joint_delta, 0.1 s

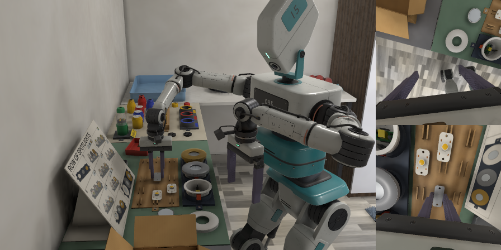R joints 101 42 -117 90 -82 71 -22, 506 -247 26, 0 0 -100, 92 -39 0, 29. L joints 103 52 -88 118 103 -97 66, 388 209 169, 0 0 -100, 0 -100 0, 128. Torso joints 296. Base. Camera 980 1077 778, -39 -85 -36, -90 43 -1

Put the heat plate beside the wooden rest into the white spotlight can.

R509503504503505510500496 L500500500501500500500500 B500500500
